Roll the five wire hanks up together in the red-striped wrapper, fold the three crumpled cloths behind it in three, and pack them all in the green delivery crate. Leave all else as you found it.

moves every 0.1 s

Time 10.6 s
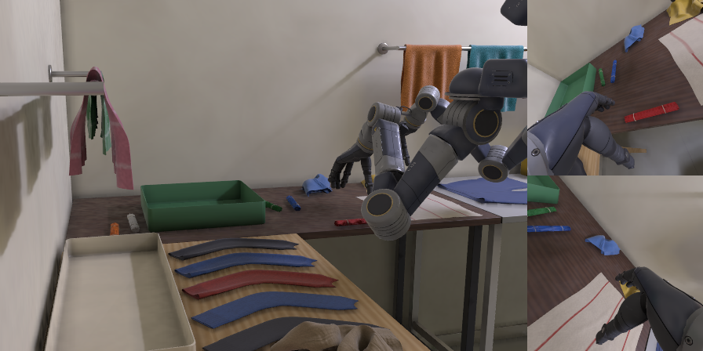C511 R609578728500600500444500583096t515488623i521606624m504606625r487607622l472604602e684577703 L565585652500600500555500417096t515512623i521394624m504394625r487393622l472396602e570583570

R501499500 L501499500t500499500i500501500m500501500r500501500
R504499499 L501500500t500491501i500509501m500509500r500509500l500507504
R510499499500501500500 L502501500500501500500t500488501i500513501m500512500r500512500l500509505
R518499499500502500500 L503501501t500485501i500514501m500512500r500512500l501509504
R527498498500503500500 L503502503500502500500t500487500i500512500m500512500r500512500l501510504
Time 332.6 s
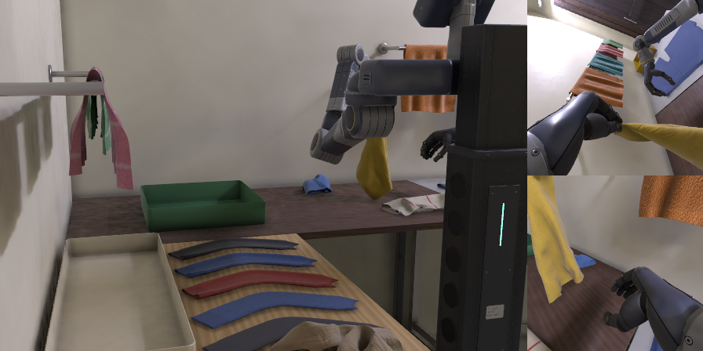C511 R649580765445581480444482581040t515519624i521574626m504574626r487575622l472577609e699581688 L598525751507577563412535467000t514456625i521444627m504453626r487453621l472451609e549560682

hold
R499499498
L499500499
hold
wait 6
R499499499500499500500 L495499497
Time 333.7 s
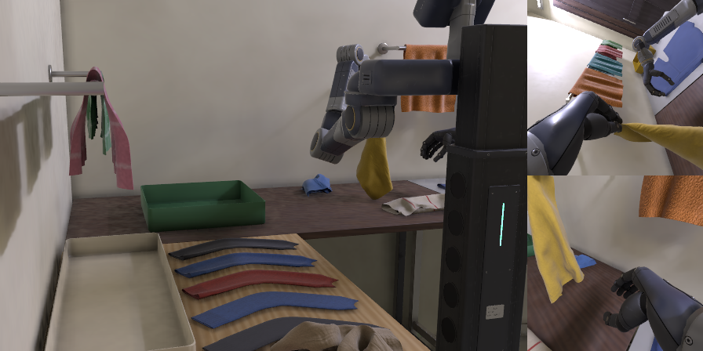C511 R649580765445581479444482581040t515519624i521574626m504574626r487575622l472577609e699582688 L598525752507577563412534468000t514456625i521444627m504453626r487453621l472451609e549560682

R498499498 L489499495501501500500
R496499497501499499500 L481499493
R495499497502498499500 L474498491500502499500
R494499496503497499500 L468498490500503499500
R494499496503497498500 L463499489500503499500
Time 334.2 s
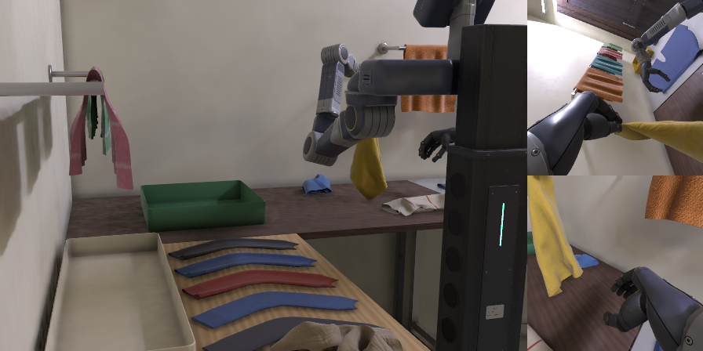C511 R647580764446582480441481579040t515519624i521574626m504574626r487575622l472577609e698582689 L587525748510577563411535471000t514456625i521444627m504453626r487453621l472451609e543562680

R493500495503496498500 L461499488500503499500
R491499495504495498500 L461498488500503499500
R490500494505495498500 L462498488500503499500
R490500494505495498500 L462499488500503499500
R489500494505495498500e500499501 L465501488500503500500
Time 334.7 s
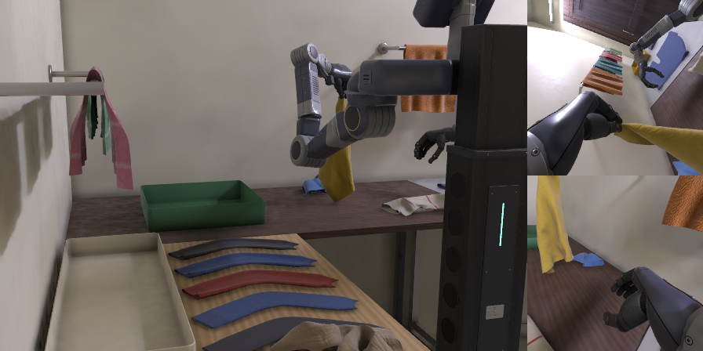C511 R642581762452586482433477571040t515519624i521574626m504574626r487575622l472577609e697582689 L564525742515576563410537477000t514456625i521444627m504453626r487453621l472451609e534563675

R489499494505494498500 L470503489500503500500
R490499494505494498500 L479507490
R490500493505495498500 L487512490
R490500493505495498500 L495516489500501500500
R490499494505494498500 L501518488
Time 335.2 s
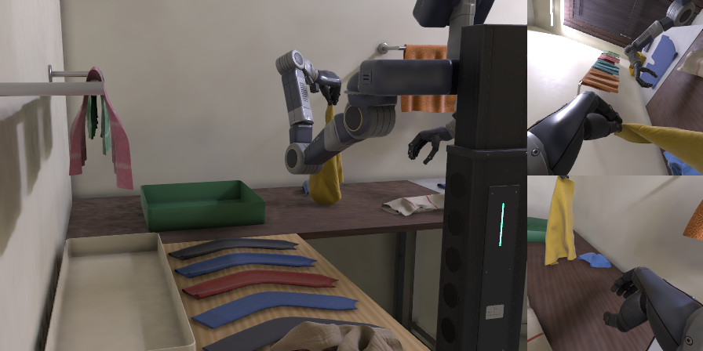C511 R637581759457589485425474561040t515519624i521574626m504574626r487575622l472577609e696583689 L557531736517576563409537480000t514456625i521444627m504453626r487453621l472451609e531567670

R490499494505494498500 L506519486500499500500
R490500494505495498500 L508519484
R489500493505495497500 L509519482500499499500
R489500493505494497500 L509519481501500499500e505523483
R490500494505494498500 L509519481501500499500
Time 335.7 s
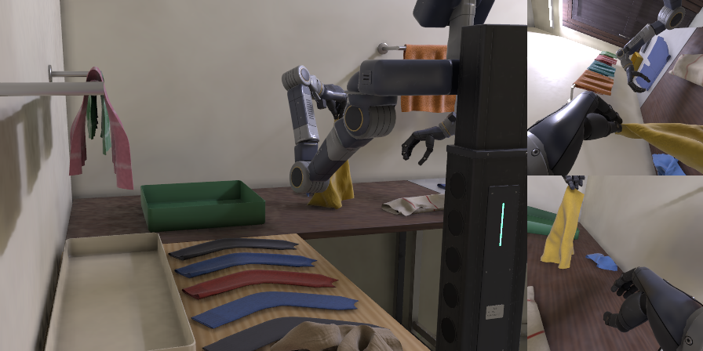C511 R631582756463592489418472550040t515519624i521574626m504574626r487575622l472577609e695583689 L561542728517575564410539479000t514456625i521444627m504453626r487453621l472451609e534580663

R490500494505495498500 L509519481
R490500494505495498500 L509519481500499500500
R490500494505494498500 L509519481
R490500493505494498500 L510519481501500499500
R490500493505495498500 L509519481501500499500
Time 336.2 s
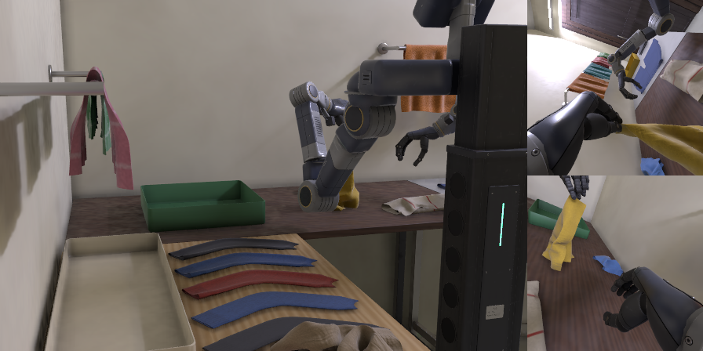C511 R626582754467594495412472538040t515519624i521574626m504574626r487575622l472577609e693583690 L566552718517574565411540479000t514456625i521444627m504453626r487453621l472451609e539591652

R490500494505495498500 L509519481
R489500494505494498500 L509519481501499500500
R489499494505494497500 L509519481
R490499494504495497500 L509519481500499499500
R491500494504495498500 L509519481
